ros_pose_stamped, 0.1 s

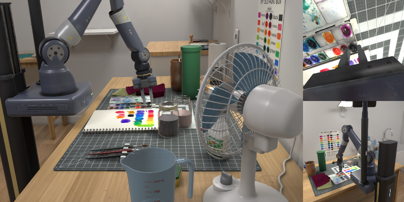R 430 157 43, 13 -6 -99, 99 4 12, 24. Base. Camera 540 -1226 488, -6 95 -31, 100 6 -4
pose: {position: {x: 0.4300, y: 0.1567, z: 0.0425}, orientation: {x: 0.692, y: 0.719, z: 0.023, w: 0.066}}
gripper: {position: 0.0241}
base: {forward: 0.0000, left: 0.0000, turn_left: 0.000}

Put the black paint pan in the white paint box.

pose: {position: {x: 0.4295, y: 0.1557, z: 0.0409}, orientation: {x: 0.692, y: 0.718, z: 0.022, w: 0.066}}
gripper: {position: 0.0195}
base: {forward: 0.0001, left: 0.0001, turn_left: 0.000}
